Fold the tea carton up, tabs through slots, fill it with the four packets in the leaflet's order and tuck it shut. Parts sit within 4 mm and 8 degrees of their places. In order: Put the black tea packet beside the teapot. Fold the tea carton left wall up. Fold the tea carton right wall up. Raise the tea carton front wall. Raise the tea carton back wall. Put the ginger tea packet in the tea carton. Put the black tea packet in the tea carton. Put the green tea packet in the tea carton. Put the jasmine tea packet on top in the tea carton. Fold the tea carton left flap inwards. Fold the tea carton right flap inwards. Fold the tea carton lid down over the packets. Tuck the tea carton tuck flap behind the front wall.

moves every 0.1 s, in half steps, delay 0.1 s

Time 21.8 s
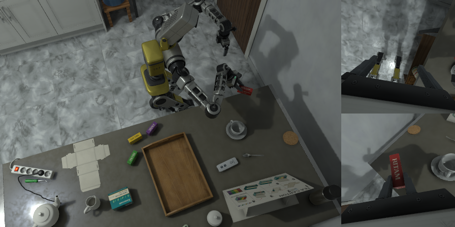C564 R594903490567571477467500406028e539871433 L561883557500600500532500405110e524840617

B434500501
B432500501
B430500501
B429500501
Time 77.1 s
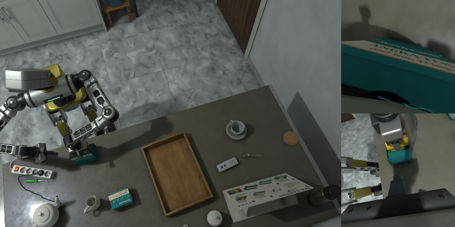C564 R303915380555582517530500405000e202875386 L343932389515599501405514472062e394865426

L503492501505500485500
L503488501504500479500
L503484501504502475492
L503482501503502477500
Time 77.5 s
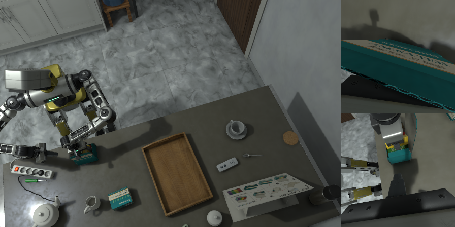C564 R303915380555582517530500405000e202875386 L344930389528596504408528473062e388862422

L503482501500502484491
L503486501498500489500
L500488500498502492494
L500490500
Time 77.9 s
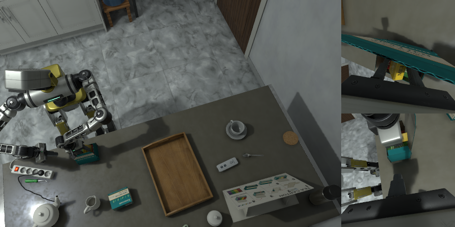C564 R303915380555582517530500405000e202875386 L344926389539592503411538474042e384860420

L500494500
L500494500
L500494500
hold
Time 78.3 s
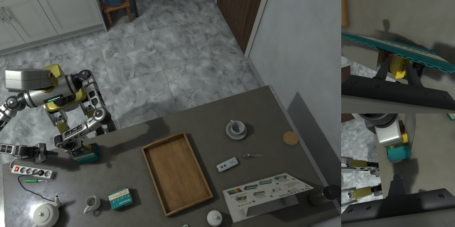C564 R303915380555582517530500405000e202875386 L344925389540592502412539474042e384859420

hold
hold
L496506498499500505504
L491514496497500511500
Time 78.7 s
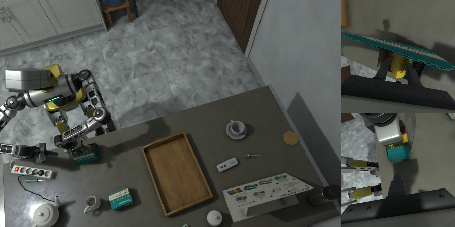C564 R303915380555582517530500405000e202875386 L344925389538592502411538474045e385859421

L492520498
L497524499
L500520500
L503512501
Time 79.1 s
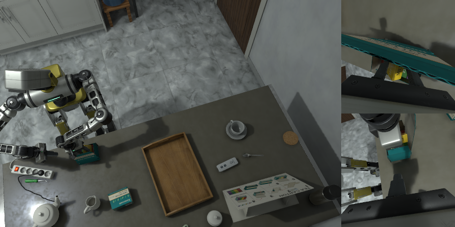C564 R303915380555582517530500405000e202875386 L343929388535594501410535474046e385862421

L504504500
L505500501
L507500503e505492501
L508500502
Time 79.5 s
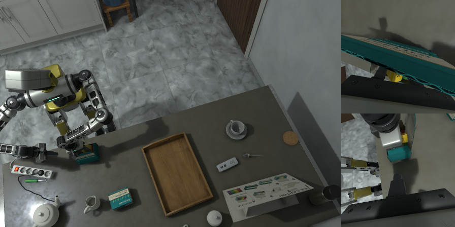C564 R303915380555582517530500405000e202875386 L344930389535593501410535474046e386862421

L505496501
L504492502
L505490501
L507488500
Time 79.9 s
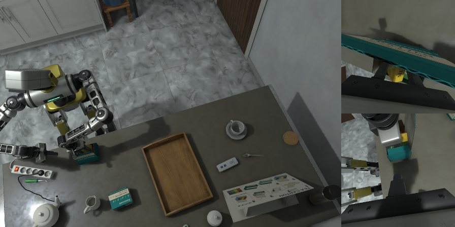C564 R303915380555582517530500405000e202875386 L345929389535594501410534474046e387861422

L507486500
L507486503
L507488503
L508490502
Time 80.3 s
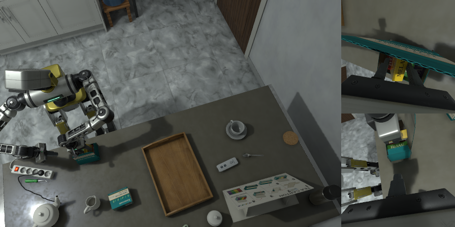C564 R303915380555582517530500405000e202875386 L347926389535594501410534474046e389859423

L508492502
L505494501
L503496501
hold
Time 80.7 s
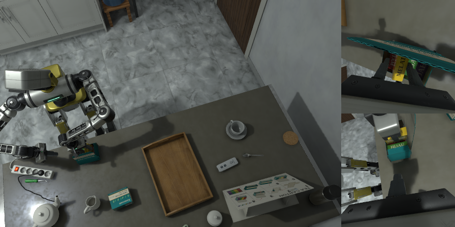C564 R303915380555582517530500405000e202875386 L348924390535594501410534474046e390858424

hold
hold
L497502499
L493502497500500500492
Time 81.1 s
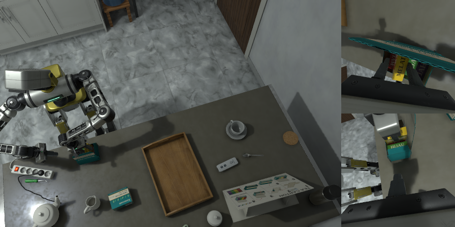C564 R303915380555582517530500405000e202875386 L348924390535594501410535474046e390858424

L492504498
L492504498
hold
hold
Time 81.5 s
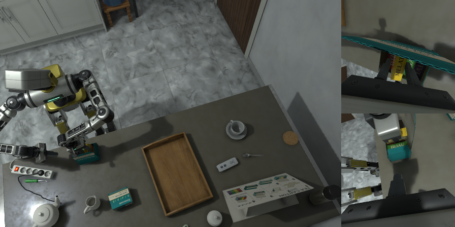C564 R303915380555582517530500405000e202875386 L346925389535594501410535474038e389859423

L500500500500500500485
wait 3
L500500500500500500494
hold
hold
L498494501496500514500
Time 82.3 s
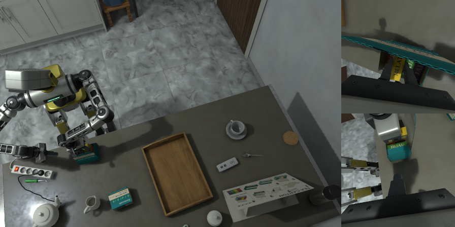C564 R303915380555582517530500405000e202875386 L346925389535593501410535474028e389859423

L497492499492500526500
L500494500491500531500
L501498502491500531500
L504500502493500527500
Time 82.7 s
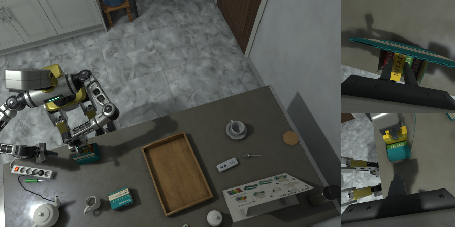C564 R303915380555582517530500405000e202875386 L346924389517598496405516472028e396860428

L507502500494500522500
L505510501496500514500
L503518501497500507500
L500524500499500503500
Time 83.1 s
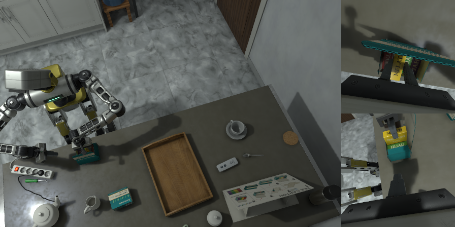C564 R303915380555582517530500405000e202875386 L347926389503600491404500472028e404864435

L500528500e500510500
L500528500e500508500
L500524500e500508500
L500518500
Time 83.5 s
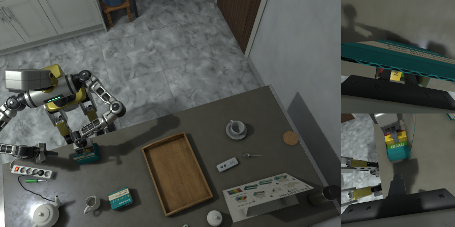C564 R303914380555582517530500405000e202875386 L347932390502600492404500472028e404866435

L500510500
hold
L500502500500500500510
L500500500500500500509
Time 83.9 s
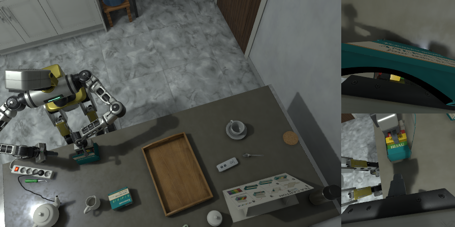C564 R303915380555582517530500405000e202876386 L347933390503600492404500472029e404867435

L500500500
hold
L500496500
L500474500
L500446500
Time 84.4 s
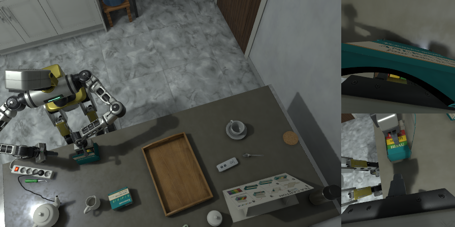C564 R303915380555582517530500405000e202876386 L347932390503600492404500472037e404866435

L499418498
L499402498
L500414500e498456501
L500440500e499464503
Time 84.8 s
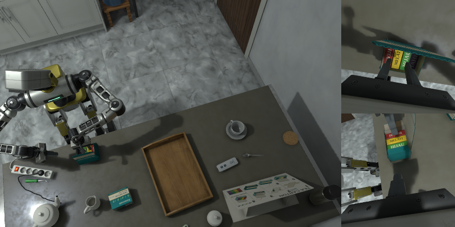C564 R303915380555582517530500405000e202876386 L347916389502600492404500472037e405859435

L500470500
hold
hold
hold
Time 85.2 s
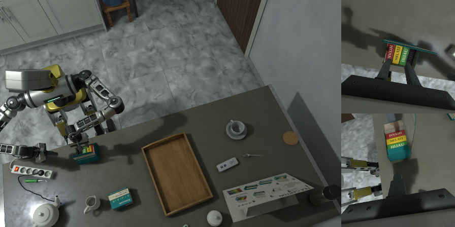C564 R303915380555582517530500405000e202876386 L347908389502600492404500472037e404854436

L516506507496532509463
L531510514495564519500
L541512518490576522500
L539512519485580523500
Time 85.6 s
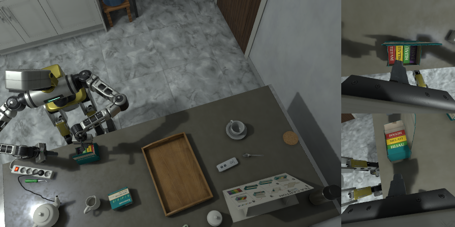C564 R303914380555582517530500405000e202876386 L351909391490599490400491503000e410857442

L539512519480582521500
R503502501 L539512519476582521500e538524580
R519510505500502500500 L539512519470580520500
R539520512 L536516518466578520500
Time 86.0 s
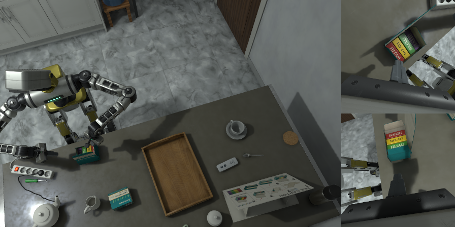C564 R303915380555582517529500404000e202876386 L360912396467593487423482562000e420864459

R561532520500504500500 L524528514461576521500
R573540524500506500500 L512540509459570517500
R567538523 L499550503471546510500
R555528518 L486554496485522506500
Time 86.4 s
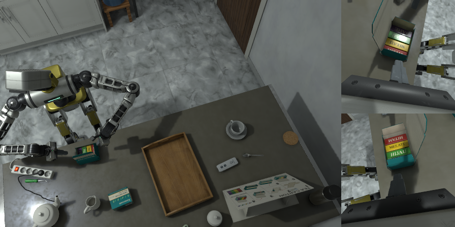C564 R317922385555582516527500404000e213882381 L365919398447583485468497595000e423872472

R545514513 L473534493
R541506511 L466512490e494502478
R537504511 L462504490499500498500
R534508510 L464508491
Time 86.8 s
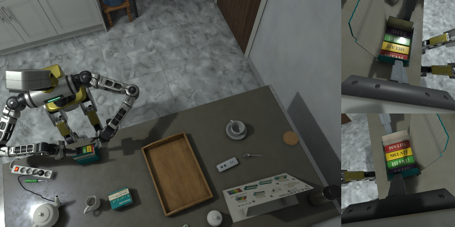C564 R328925388555582515527500404000e226886377 L357925396445582485473500596000e421876468

R530516508 L470516492
R525522506 L475522494
R517522506 L481522495
R512516505 L487516498
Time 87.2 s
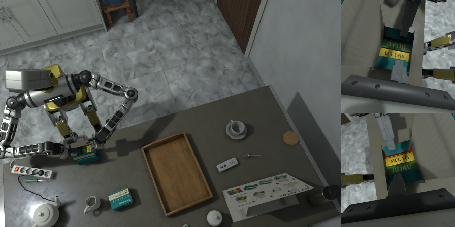C564 R333929390555582515527500404000e230889376 L352929395445582484473500596000e420877465

R500488500 L507490503499500503500
R491454496497500502526 L526466505499500505540
R489424493487504513500 L553458511498500508540
R491408493474506527500e552420467 L568466513499500510540
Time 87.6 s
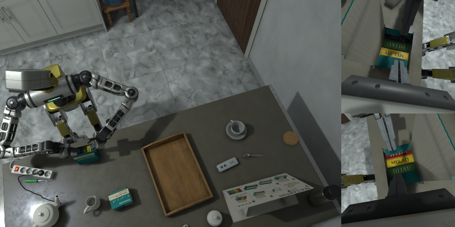C564 R332921389552584511525497403026e233885374 L357924396442580484473500596034e422876469

R500400493463508536500 L557494501498500508540
R508402490457510542500 L536516486497500507540
R525414476455510545500 L518516487499500503538
R540428465456510543500
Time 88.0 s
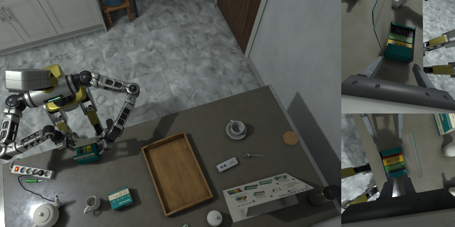C564 R335900386525595481523475406026e255862369 L366925395438577483473500596110e422877473

R542454466468508528500
R537480471481504516500
R519496482
R508500493497500502500
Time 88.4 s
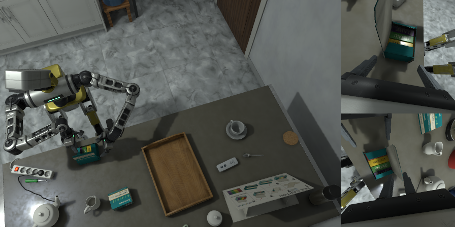C564 R342894380510593465524463410026e270853373 L366925395438577483473500596110e422877473

hold
hold
R503522493502498499500 L485518498
R507544484503496501500 L471536494500498500500
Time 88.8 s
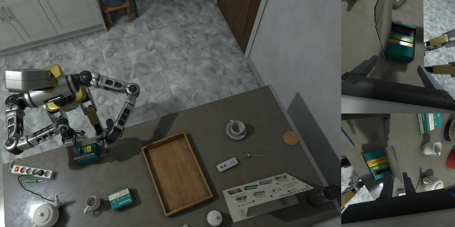C564 R343896379510593464525463411026e270854373 L365926395438577483473500596110e422877472

R507548480 L468540493
R504538484 L476532495
R502522492 L486516496
R501508497500500500474 L496504498500498500486
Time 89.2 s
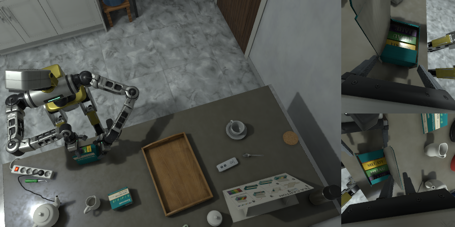C564 R344904376510593465526464411026e270859372 L360933393438577482473500596110e421881469

L500500500
hold
hold
R500500500493500497500
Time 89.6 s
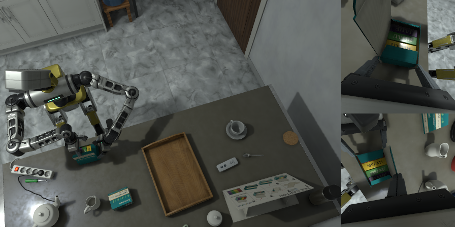C564 R344904376510593465526464410000e270859372 L360933393438577482472500596099e421881470

R500502500455500487500 L500500500500502500496
R498502501422502479500
R499500503441500484500
R501498502481500495518e512490505
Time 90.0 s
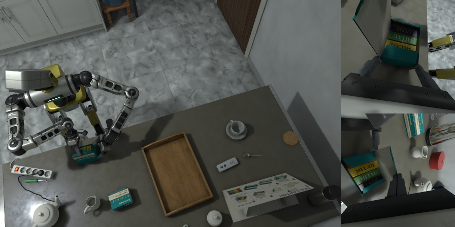C564 R343904376519571433520430431000e273857373 L360933393438577482472500596100e420881469

R499490505516500504500
R496480509539500512500
R501472497562500519500
R505466485578500521500
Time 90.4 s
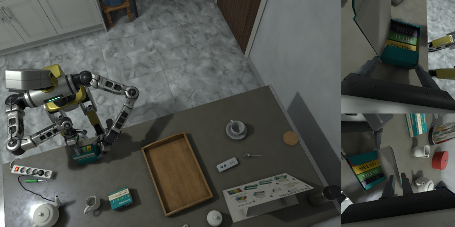C564 R343900377512588454524453415018e270856373 L360933393438577482472500596099e420881469

R505474488557498513500
R501490497522498506500
hold
hold
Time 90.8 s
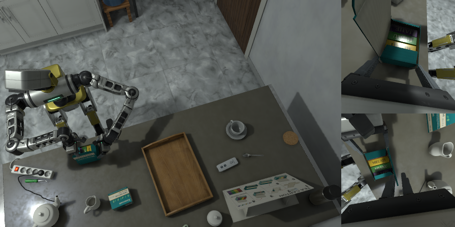C564 R344897375506597479527478406018e271856373 L360933393438577482473500596099e420881469

R503512493514500504500
R505522488527500507500
R504520491522500506500
R499514498
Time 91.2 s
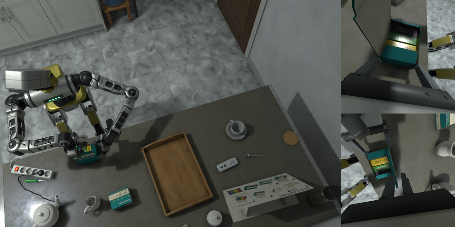C564 R344900374503600492528491404018e272859373 L360933393438577482473500596099e420881469

R497510507
R496510509
R495510512
R495514512
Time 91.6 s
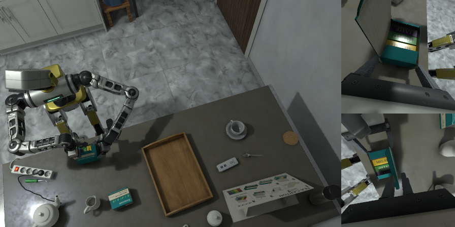C564 R344901376503600492528492404018e272860373 L360933393438577482473500596099e420881469

R496518509
R497522507
R498522504
R498520501
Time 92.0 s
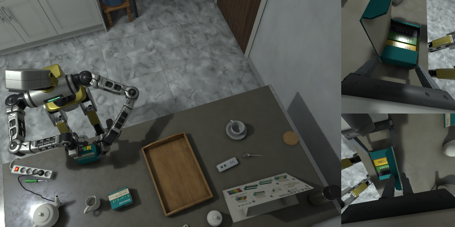C564 R343905377503600492528492404018e271862373 L360933393438577482472500596099e420881469

R499514498
R499512498
hold
hold
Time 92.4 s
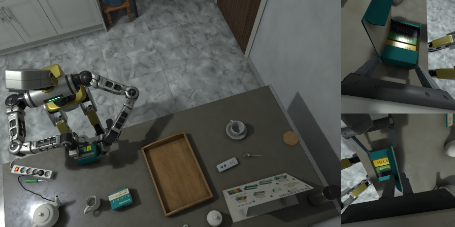C564 R343907377503600492528492404018e271863373 L360933393438577482473500596099e420881469

hold
R500502500500502500482
hold
hold
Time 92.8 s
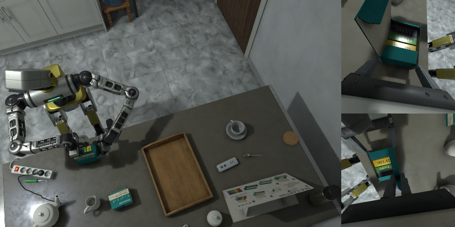C564 R343907378503600492527492404002e271863373 L360933393438577482472500596099e420881469

hold
hold
hold
R499502498498500501540
R499502498498500501540
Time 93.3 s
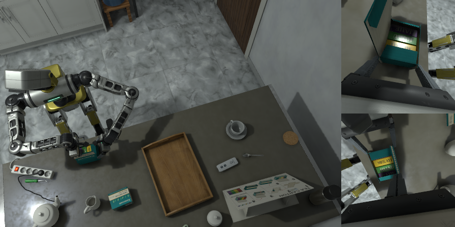C564 R343907378502600493527492404002e271863373 L360933393438577482472500596099e420881469

R502500499500500500528
R502500499
R493516520489500497500
R484546559473500493500e492510498
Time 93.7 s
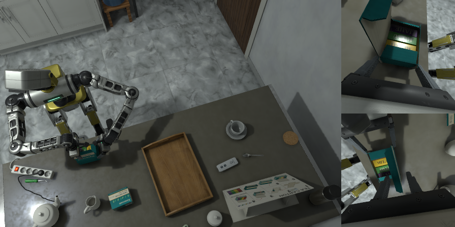C564 R343908379503599489527489404044e271864373 L360933393438577482473500596099e420881469

R478554573472500491500e492514498
R482542560485500495500
R488534542
R492534533
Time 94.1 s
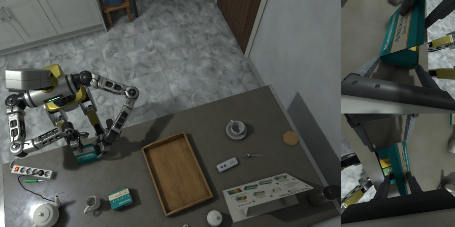C564 R339917391507597476526475407044e270866373 L360933393438577482473500596100e420881469

R491536528
R495530519
R498526508500498500500
R502520496495498499500
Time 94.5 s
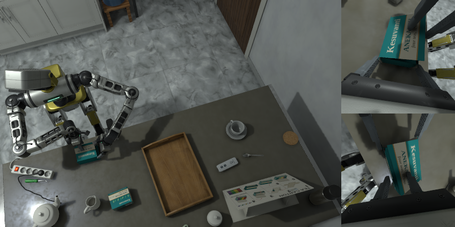C564 R338925396507597476527475407044e271871373 L360933393438577482473500596099e420881469

R504514486
R505508481500500500500
R503504482508502502500
R501504490516502504500
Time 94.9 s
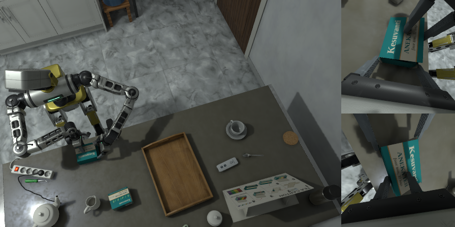C564 R339927393507597477527475407044e270872373 L360933393438577482472500596099e420881469

R501508497522500506500
R502510499523500507500
R500508500522500506500
R499510503522500506500
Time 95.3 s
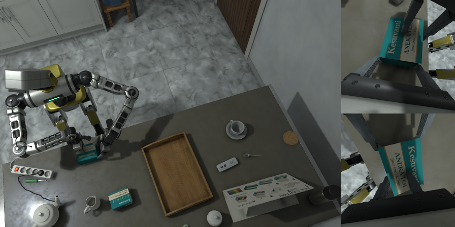C564 R339927393503600492528491404046e269874373 L360933393439577482472500596100e420881469

R499510505516500504500
hold
hold
hold
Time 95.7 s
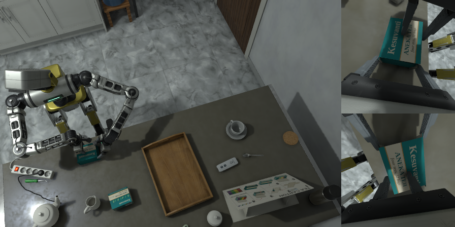C564 R339928394501600498528497404046e269874373 L360933393439577482472500596099e420880469

R497502511
R493496520503500501500
R492494530
R491496531504500502500
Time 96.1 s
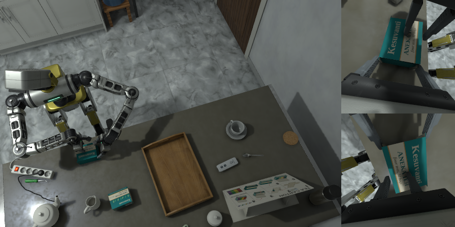C564 R337927397501600498528498404044e269875373 L360933393438577483473500596099e420881469

R493506520
R498514508503500501500 L500500500500498500510
R499520505
R498520501
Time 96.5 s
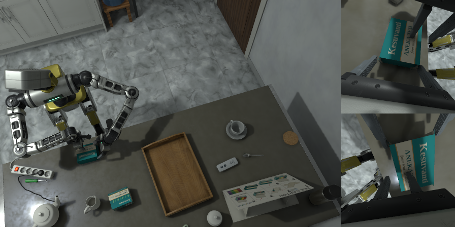C564 R337929400500600500528500404044e269876374 L360933393439577482472500596109e421880470

R500514500
R500508500 L505498501
R497488499e501488497 L522478506
R495464496502500499540e490476492 L542454512
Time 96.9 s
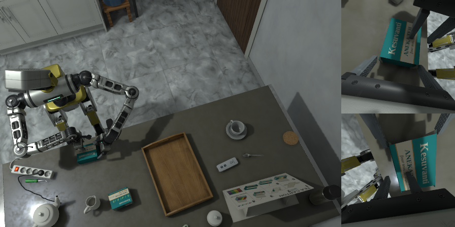C564 R336929400500600500528500404044e269875373 L362931394439577482472500596109e421880471

R485434486505500485540 L564436525e517462544
R470422473509500472540 L578428533e515460554
R453434460509500464526 L569440531e509472543
R445452454510500466500 L552460525e506478534
